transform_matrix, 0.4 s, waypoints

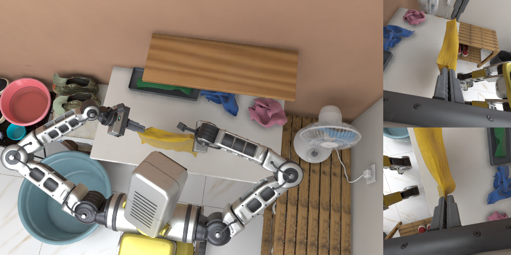R 370 -100 1061, 18 21 -96, 98 1 18, 3. L 370 117 1088, 0 -77 -64, -100 0 0, 2. Base. Camera -19 -168 2320, 32 7 -94, 16 -99 -2
right matrix: -0.043 0.984 0.175 0.370 0.978 0.005 0.208 -0.100 0.203 0.180 -0.962 1.061; gripper: 0.003
left matrix: 0.001 -1.000 0.002 0.370 -0.638 -0.002 -0.770 0.117 0.770 0.000 -0.638 1.088; gripper: 0.002
base: 0.000 0.000 0.000

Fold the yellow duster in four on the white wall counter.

right matrix: -0.042 0.984 0.175 0.370 0.978 0.005 0.208 -0.100 0.204 0.180 -0.962 1.055; gripper: 0.004
left matrix: -0.001 -1.000 0.004 0.370 -0.647 -0.002 -0.763 0.117 0.763 -0.003 -0.646 1.083; gripper: 0.004
